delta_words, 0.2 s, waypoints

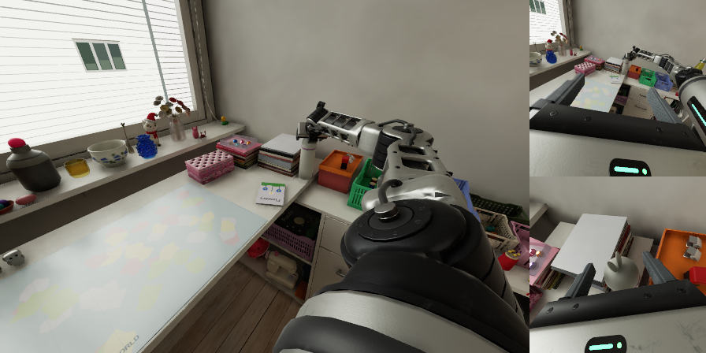R 188 287 800, 7 58 81, 100 0 -9, 84. L -263 94 5, 36 7 93, 93 3 -37, 110. Camera 473, 0 51 86, 100 0 0

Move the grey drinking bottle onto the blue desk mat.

R down 3 tipaway 0
